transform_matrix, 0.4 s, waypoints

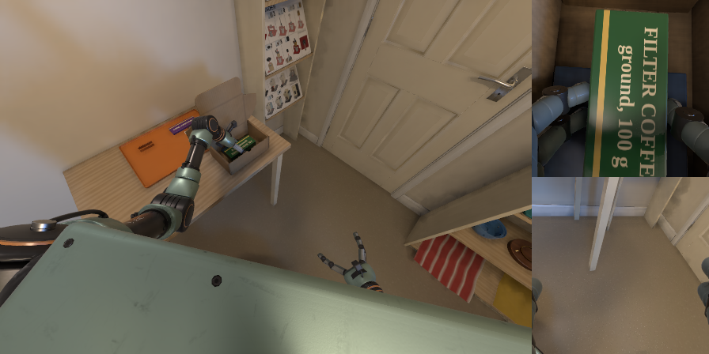R 297 -222 -1, 78 37 -50, 56 -77 31, 126, tips 0 -75 146, 12 74 147, -12 74 147. L 649 261 44, 42 -28 -86, -56 -83 0, 55, tips 0 42 145, 12 -30 147, -12 -30 147. Base. Head 12 58. Camera 120 14 685, 52 11 -85, 21 -98 0
right matrix: 0.266 0.563 0.783 0.297 0.525 -0.765 0.372 -0.222 0.809 0.312 -0.499 -0.001; gripper: 0.126; thumb: 0.000 -0.075 0.146; index: 0.012 0.074 0.147; middle: -0.012 0.074 0.147
left matrix: 0.715 -0.560 0.418 0.649 -0.484 -0.828 -0.282 0.261 0.504 -0.001 -0.864 0.044; gripper: 0.055; thumb: 0.000 0.042 0.145; index: 0.012 -0.030 0.147; middle: -0.012 -0.030 0.147
base: 0.000 0.000 0.000
head: 0.210 1.012

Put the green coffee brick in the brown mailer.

right matrix: 0.265 0.562 0.783 0.297 0.525 -0.765 0.372 -0.222 0.809 0.313 -0.498 -0.001
left matrix: 0.715 -0.559 0.418 0.649 -0.484 -0.829 -0.281 0.261 0.504 -0.001 -0.864 0.043; gripper: 0.056; thumb: 0.000 0.043 0.145; index: 0.012 -0.032 0.147; middle: -0.012 -0.032 0.146
base: 0.000 0.000 -0.001
